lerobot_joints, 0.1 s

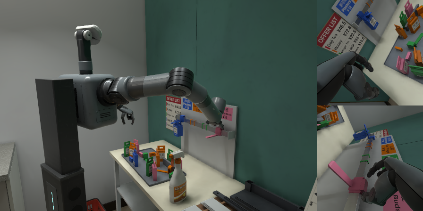R joints 48 100 -80 98 10 18 31, 610 -436 318, 60 -19 -78, 45 88 14, 26, tips 16 18 123, 26 76 125, 6 44 67, -13 42 60. L joints 10 68 -23 119 60 -51 -8, 543 277 231, 13 12 -98, -70 71 -1, 28, tips 17 -16 124, 26 -76 125, 6 -44 75, -13 -40 66. Torso joints 763. Base. Camera -526 -975 667, 74 65 -18, 66 -75 -2
{"right_j1.pos": 48.0, "right_j2.pos": 100.3, "right_j3.pos": -80.2, "right_j4.pos": 97.7, "right_j5.pos": 10.4, "right_j6.pos": 17.5, "right_j7.pos": 31.4, "right_grip.pos": 27, "right_thumb_x.pos": 16.3, "right_thumb_y.pos": 17.7, "right_thumb_z.pos": 123.5, "right_index_x.pos": 26.2, "right_index_y.pos": 76.1, "right_index_z.pos": 124.6, "right_middle_x.pos": 5.6, "right_middle_y.pos": 44.0, "right_middle_z.pos": 67.2, "right_ring_x.pos": -13.4, "right_ring_y.pos": 41.5, "right_ring_z.pos": 59.7, "left_j1.pos": 9.7, "left_j2.pos": 67.6, "left_j3.pos": -23.5, "left_j4.pos": 119.0, "left_j5.pos": 59.6, "left_j6.pos": -51.2, "left_j7.pos": -8.4, "left_grip.pos": 29, "left_thumb_x.pos": 16.6, "left_thumb_y.pos": -15.6, "left_thumb_z.pos": 123.5, "left_index_x.pos": 26.2, "left_index_y.pos": -76.4, "left_index_z.pos": 124.8, "left_middle_x.pos": 5.6, "left_middle_y.pos": -44.0, "left_middle_z.pos": 74.7, "left_ring_x.pos": -13.1, "left_ring_y.pos": -40.1, "left_ring_z.pos": 66.2, "t1.pos": 762.8, "forward.pos": 0.0, "left.pos": 0.0, "turn_left.pos": 0.0}

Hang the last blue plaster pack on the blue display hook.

{"right_j1.pos": 50.0, "right_j2.pos": 103.8, "right_j3.pos": -81.6, "right_j4.pos": 103.2, "right_j5.pos": 6.2, "right_j6.pos": 16.0, "right_j7.pos": 37.5, "right_grip.pos": 35, "right_thumb_x.pos": 16.8, "right_thumb_y.pos": 10.1, "right_thumb_z.pos": 123.5, "right_index_x.pos": 26.7, "right_index_y.pos": 82.1, "right_index_z.pos": 124.6, "right_middle_x.pos": 5.6, "right_middle_y.pos": 44.1, "right_middle_z.pos": 73.1, "right_ring_x.pos": -13.4, "right_ring_y.pos": 40.5, "right_ring_z.pos": 65.2, "left_j1.pos": 9.8, "left_j2.pos": 67.6, "left_j3.pos": -23.5, "left_j4.pos": 118.9, "left_j5.pos": 59.7, "left_j6.pos": -51.2, "left_j7.pos": -8.5, "left_grip.pos": 29, "left_thumb_x.pos": 16.5, "left_thumb_y.pos": -15.7, "left_thumb_z.pos": 123.5, "left_index_x.pos": 26.6, "left_index_y.pos": -76.8, "left_index_z.pos": 124.8, "left_middle_x.pos": 5.6, "left_middle_y.pos": -44.0, "left_middle_z.pos": 74.8, "left_ring_x.pos": -13.3, "left_ring_y.pos": -40.1, "left_ring_z.pos": 66.3, "t1.pos": 762.8, "forward.pos": 0.0, "left.pos": 0.0, "turn_left.pos": 0.0}
